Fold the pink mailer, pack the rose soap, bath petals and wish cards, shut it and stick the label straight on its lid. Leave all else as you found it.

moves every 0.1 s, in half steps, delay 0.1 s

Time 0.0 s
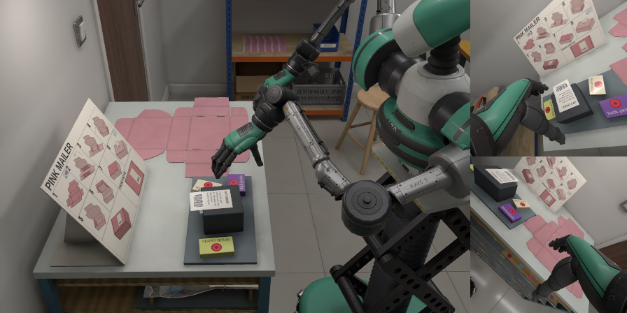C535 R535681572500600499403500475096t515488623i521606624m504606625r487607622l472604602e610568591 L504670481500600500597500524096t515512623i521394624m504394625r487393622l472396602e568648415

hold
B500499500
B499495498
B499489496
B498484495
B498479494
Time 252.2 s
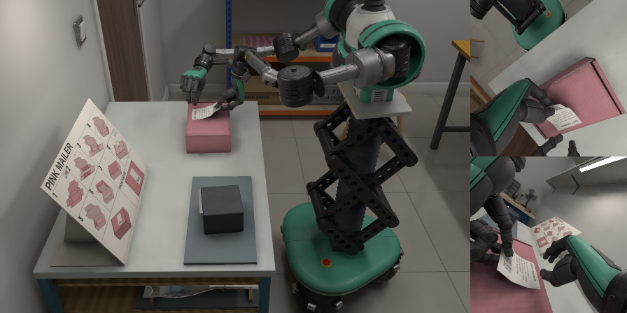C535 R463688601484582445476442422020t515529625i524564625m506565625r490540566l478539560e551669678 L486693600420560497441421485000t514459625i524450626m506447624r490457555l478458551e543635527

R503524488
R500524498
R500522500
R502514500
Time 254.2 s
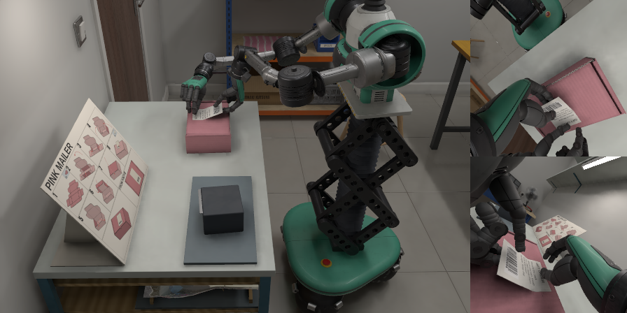C535 R463693597483581444477442422018t515532624i524564625m506565625r490540566l478539560e551671675 L486693600420560497441421485015t514466625i524436626m506435625r490458558l478459554e543635527

L512494501r500501505l500500503
Rt498485502 L522490501i500503500m500503500r500502503l500500502
L536492502m500506500r500500502
Rt494485501 L551496503m500506500r500500501
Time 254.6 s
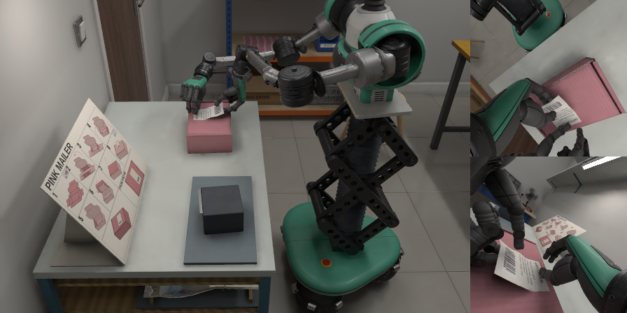C535 R463693597483581444477442422019t519531625i524564625m506565625r490540566l478539560e551671675 L488692600420560497441420485016t515467625i523438626m507433625r490460565l478460558e543635526

R500512500502500500500t492485501 L563498504i500502499m500504500l501500501e503492486
Rt491485501 L565498502i500501499e503492486
L541500501i500499500e502496492
Rt493486501 Ll500501501e502504498
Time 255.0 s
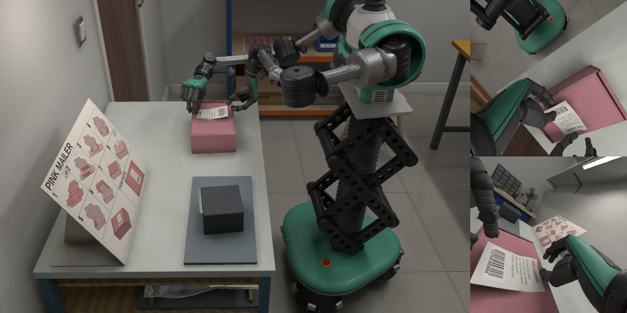C535 R464693597483582445477442422020t517530624i524564625m506565625r490540566l478539560e551671675 L500691601420560497441420485012t515467625i523441625m507439625r490460566l479460559e544634523

hold
Rt493486501
hold
hold
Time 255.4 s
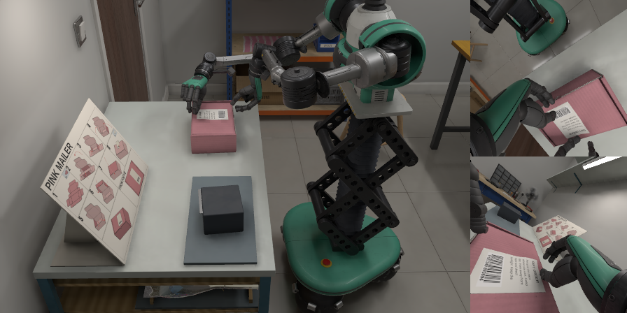C535 R464693597483582445477442422020t516529624i524564625m506565625r490540566l478539560e551670675 L502692601420560497441421485013t515467625i523439625m507439625r490460566l478461560e544634523

Rt493486502
Rt492486502 L496502501
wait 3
R495502503 L498490502
R496492501 L502482502
R502486492e496494509 L518484504
